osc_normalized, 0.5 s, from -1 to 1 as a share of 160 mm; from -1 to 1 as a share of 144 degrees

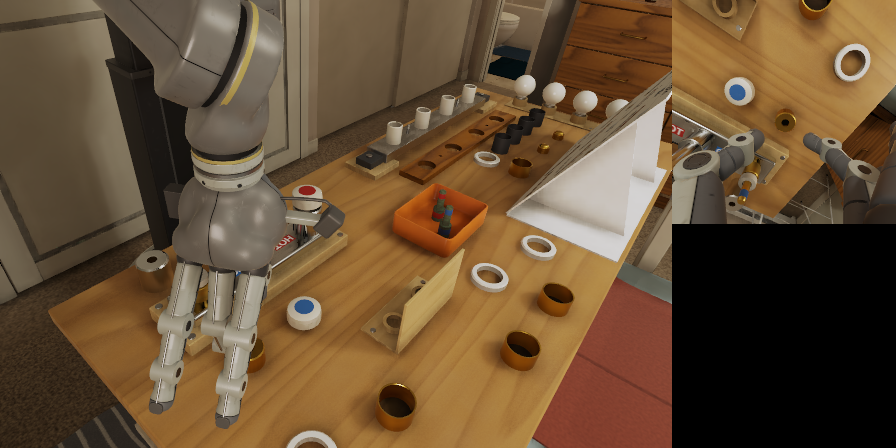R 661 -346 89, -1 0 -100, 53 -85 -1, 49, tips 0 -37 176, 30 124 157, 0 35 178, -30 125 156. Base. Camera 956 -540 468, -53 61 -60, 73 68 4

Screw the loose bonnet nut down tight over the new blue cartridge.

[0.010, 0.000, -0.098, 0.000, 0.000, 0.002, 0.36, 0.000, 0.000, 0.000, 0.000, 0.000, 0.000, 0.000, 0.000, 0.000, 0.000, 0.000, 0.000, 0.000, 0.000, 0.000]
